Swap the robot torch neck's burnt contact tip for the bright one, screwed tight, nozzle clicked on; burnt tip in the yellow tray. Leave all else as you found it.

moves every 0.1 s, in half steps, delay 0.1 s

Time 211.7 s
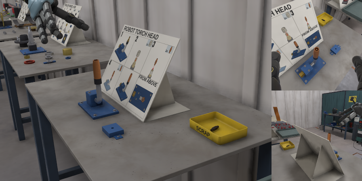C520 R440546545573563473467497406152t500408676i530624657m500590678r470625657e291444585

hold
hold
hold
hold
hold
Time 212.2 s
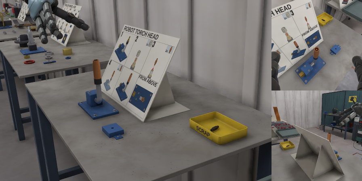C520 R440546545573563473467497406152t500408676i530624657m500590678r470625657e291444585

done
